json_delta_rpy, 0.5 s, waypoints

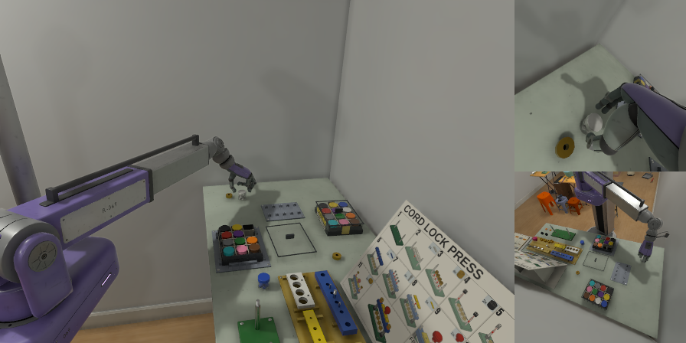R 359 798 849, 0 0 -100, 95 30 0, 47, tips 15 16 122, 24 79 123, 7 79 122, -8 31 78, -18 32 70. Base. Camera 574 -462 1539, -11 90 -43, 99 13 1

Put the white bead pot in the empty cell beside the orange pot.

{"arm": {"position": {"x": 0.2, "y": -0.5, "z": -8.5}, "rotation": {"roll": 0.0, "pitch": 0.0, "yaw": -0.1}, "grip": 0.40, "thumb": {"thumb_x": 0.1, "thumb_y": 3.5, "thumb_z": 0.0}, "index": {"index_x": 0.0, "index_y": -9.4, "index_z": 0.0}, "middle": {"middle_x": 0.0, "middle_y": -7.5, "middle_z": 1.0}, "ring": {"ring_x": 0.0, "ring_y": 0.3, "ring_z": -1.1}, "little": {"little_x": 0.1, "little_y": 0.1, "little_z": -0.5}}, "base": {"forward": 0.1, "left": -0.2, "turn_left": 0.0}}
